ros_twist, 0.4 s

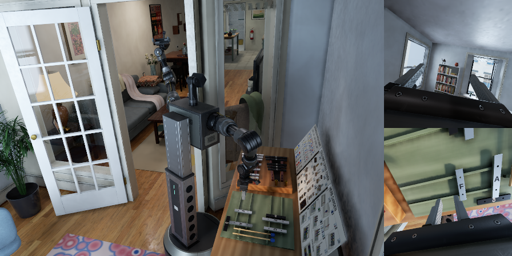R 40 -488 109, -1 1 -100, -84 -55 0, 28. L 176 491 1027, -63 -71 33, -75 66 -3, 110. Base. Camera -1086 -1409 1241, 57 71 -40, 76 -64 -6

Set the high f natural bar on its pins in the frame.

right_twist: {linear: {x: -0.079, y: -0.051, z: -0.080}, angular: {x: 0.00, y: 0.00, z: -0.01}}
right_gripper: {position: 0.032}
left_twist: {linear: {x: 0.000, y: 0.000, z: 0.000}, angular: {x: 0.00, y: 0.00, z: 0.00}}
left_gripper: {position: 0.110}
cmd_vel: {linear: {x: 0.000, y: 0.000}, angular: {z: 0.000}}
